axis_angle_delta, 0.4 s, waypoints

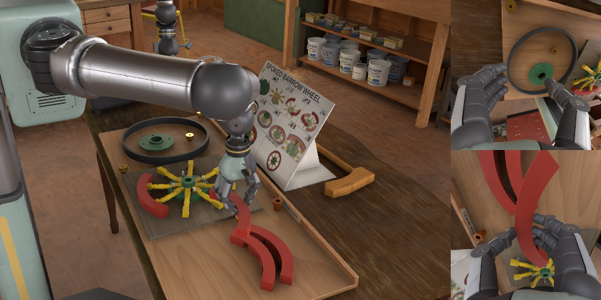R 435 -279 877, 1 -2 -100, -100 0 -1, 22, tips 0 -24 144, 23 20 146, 0 16 146, -23 20 146. L 477 409 958, -7 -23 -97, 6 -97 23, 64, tips 0 42 145, 23 -39 147, 0 -39 147, -23 -39 147. Base. Camera 20 -1168 1587, 34 80 -49, 92 -40 0

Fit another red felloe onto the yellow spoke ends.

right position: 5.5 15.8 0.0; rotation: -0.10 -0.72 -0.68 0.6; gripper: 0.7; thumb: 0.0 2.4 -1.0; index: 0.0 -1.4 -0.5; middle: 0.0 -1.4 -0.5; ring: 0.0 -1.3 -0.4
left position: -0.1 0.1 0.0; rotation: -0.90 -0.43 0.11 0.1; gripper: 6.4; thumb: 0.0 0.0 0.0; index: 0.0 0.0 0.0; middle: 0.0 0.0 0.0; ring: 0.0 0.0 0.0
base: 0.0 0.0 0.0
